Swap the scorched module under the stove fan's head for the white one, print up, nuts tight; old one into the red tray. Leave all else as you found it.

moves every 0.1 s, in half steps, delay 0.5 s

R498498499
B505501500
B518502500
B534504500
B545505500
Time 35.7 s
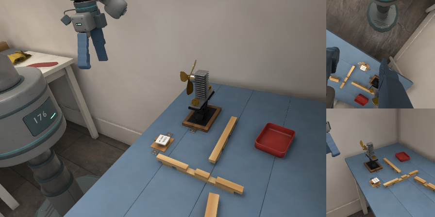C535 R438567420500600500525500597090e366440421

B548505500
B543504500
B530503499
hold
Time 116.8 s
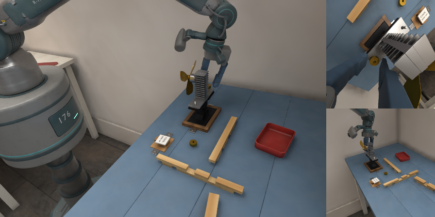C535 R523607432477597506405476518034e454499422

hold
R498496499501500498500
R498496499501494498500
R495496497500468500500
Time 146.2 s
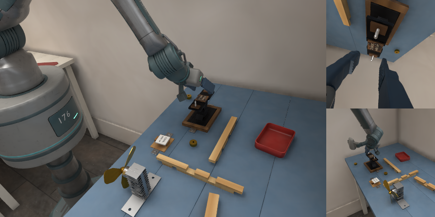C535 R516605425537571560415500552052e441480397

R501508498
R500502500
R500498500
R500496500500500500481
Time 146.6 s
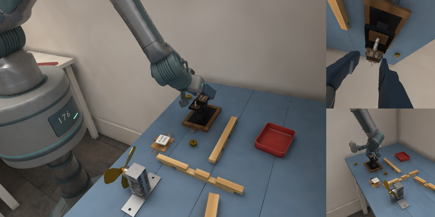C535 R517611424536571561414500552052e444485396

hold
hold
hold
hold
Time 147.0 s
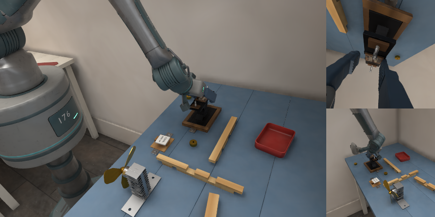C535 R518614424536571561414500551052e445488395

hold
hold
hold
R498482501
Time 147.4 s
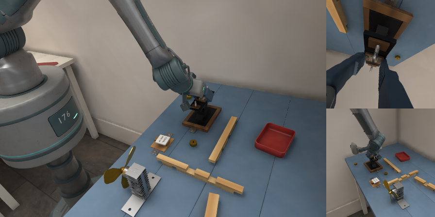C535 R518614424536571561414500551039e445488396

R501468498499504498500
R522462484494520500500
R549468466490540501500
R576484450486558502500
R591502438484572502500
R598516432485578504500
R595522429487578506500
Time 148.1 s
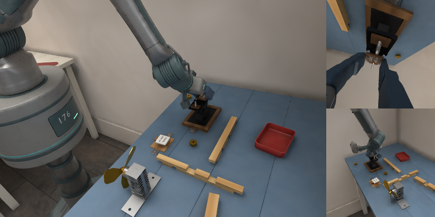C535 R518611423537571560415500552039e444485396

R593524429491578505500
R591524432495578503500
R591524432501580504500
R592524434509580502500
